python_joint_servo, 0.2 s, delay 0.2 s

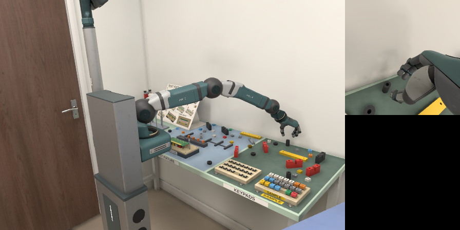R joints 26 72 46 20 33, 798 -325 942, 28 23 -93, 62 -79 0, 36, tips 15 21 124, 24 72 125, 7 72 125. Torso joints 711. Base. Camera -568 -945 1518, 62 73 -30, 75 -66 -6
arm.servo_j([0.454, 1.253, 0.808, 0.352, 0.578])
arm.gripper.move(0.036)
arm.move_thumb(0.015, 0.021, 0.124)
arm.move_index(0.024, 0.072, 0.125)
arm.move_middle(0.007, 0.072, 0.125)
torso.move(0.711)
base.move(0.000, 0.000, 0.000)

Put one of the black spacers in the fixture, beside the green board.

arm.servo_j([0.445, 1.302, 0.715, 0.387, 0.590])
arm.gripper.move(0.037)
arm.move_index(0.024, 0.073, 0.125)
arm.move_middle(0.007, 0.073, 0.125)
